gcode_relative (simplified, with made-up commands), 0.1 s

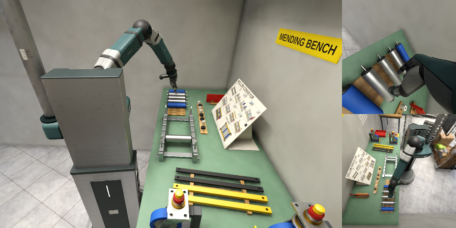R 557 -403 104, -25 -28 -93, 97 -13 -22, 27, tips 15 18 124, 15 76 126, 6 43 74. Base. Camera -685 -223 654, 85 -10 -52, -10 -99 2

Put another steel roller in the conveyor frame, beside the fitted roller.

G91 G1 X21.8 Y-1.5 Z-0.2 A0.1 B-1.0 C0.0 S27.2
